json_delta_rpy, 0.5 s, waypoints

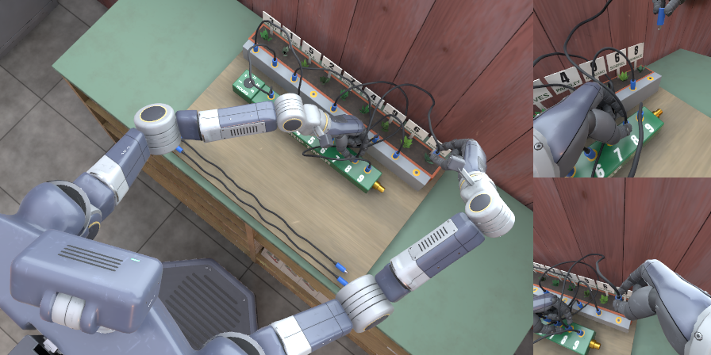R 709 -266 240, 0 57 -82, 100 1 1, 1, tips 15 35 124, 16 58 126, 7 45 64, -10 43 57, -22 41 51. L 646 -117 91, -12 -55 -83, -94 33 -8, 5, tips 15 -32 124, 16 -61 125, 6 -44 74, -10 -41 66, -22 -39 60. Base. Camera 170 -211 1363, 21 17 -96, 64 -77 1

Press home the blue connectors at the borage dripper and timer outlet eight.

{"right": {"position": {"x": -0.3, "y": 0.4, "z": -92.4}, "rotation": {"roll": 2.7, "pitch": 0.0, "yaw": 0.0}, "grip": 0.00, "thumb": {"thumb_x": 0.5, "thumb_y": 8.4, "thumb_z": -3.1}, "index": {"index_x": 1.4, "index_y": -7.9, "index_z": -2.1}, "middle": {"middle_x": -0.1, "middle_y": -0.1, "middle_z": 0.6}, "ring": {"ring_x": -0.2, "ring_y": -0.7, "ring_z": 0.6}, "little": {"little_x": 0.3, "little_y": 0.0, "little_z": -0.1}}, "left": {"position": {"x": 0.0, "y": 0.1, "z": 0.0}, "grip": 0.06, "thumb": {"thumb_x": 0.5, "thumb_y": -0.6, "thumb_z": 0.1}, "index": {"index_x": -0.4, "index_y": -0.6, "index_z": 0.5}, "middle": {"middle_x": -0.1, "middle_y": 0.1, "middle_z": -0.1}, "ring": {"ring_x": 0.0, "ring_y": 0.0, "ring_z": -0.3}, "little": {"little_x": 0.3, "little_y": 0.0, "little_z": 0.1}}}
